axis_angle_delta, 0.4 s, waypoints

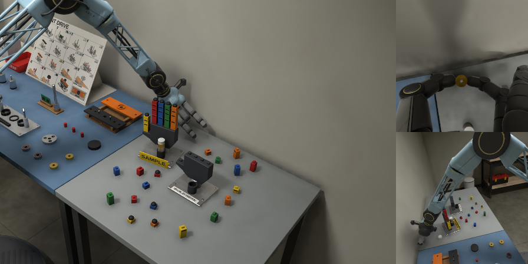R 873 229 36, 50 15 -85, 34 -94 3, 20, tips 0 -24 158, 30 121 160, 0 19 159, -30 121 160. Base. Camera 399 -1164 1022, 30 76 -58, 94 -32 7

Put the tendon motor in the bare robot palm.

position: 0.1 -0.4 5.3; gripper: 0.2; thumb: 0.0 1.6 -0.8; index: 0.0 -1.2 0.9; middle: 0.0 -2.3 -1.3; ring: 0.0 -1.2 0.9
base: 0.0 0.0 0.0
